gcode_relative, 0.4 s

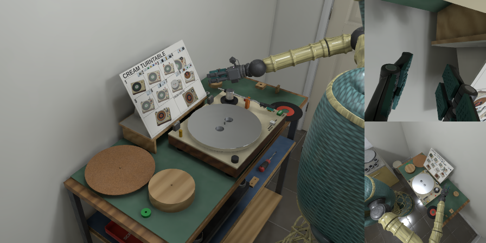R 816 -383 166, 86 41 -31, -35 91 23, 45. Base. Camera -7 925 1042, 49 -63 -60, -79 -61 -1

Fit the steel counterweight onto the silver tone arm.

G91 G1 X13.6 Y-12.6 Z-12.9 A-8.8 B2.6 C14.1 S45.0
